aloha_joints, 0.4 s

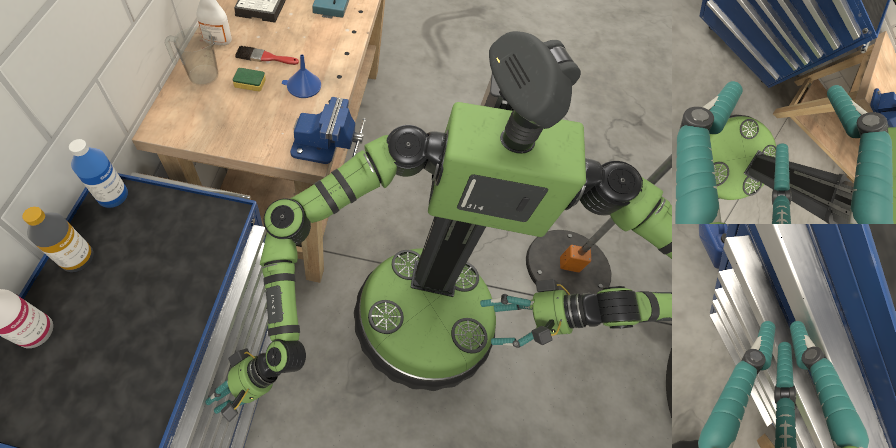R joints 66 52 -81 72 28 -71 -161, 621 -513 908, 42 -63 -65, 9 -68 73, 19. L joints 73 63 -72 137 -79 44 57, 352 28 1068, 7 -82 -57, -22 -57 79, 83. Torso joints 746. Camera 753 -216 2014, -50 -11 -86, -23 97 1
[1.279, 1.100, -1.262, 2.395, -1.373, 0.767, 0.990, 0.81, 1.160, 0.916, -1.410, 1.265, 0.482, -1.239, -2.807, 0.19, 0.746]

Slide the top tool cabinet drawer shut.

[1.279, 1.102, -1.262, 2.395, -1.372, 0.766, 0.988, 0.81, 1.203, 0.861, -1.400, 1.407, 0.476, -1.438, -2.753, 0.60, 0.746]
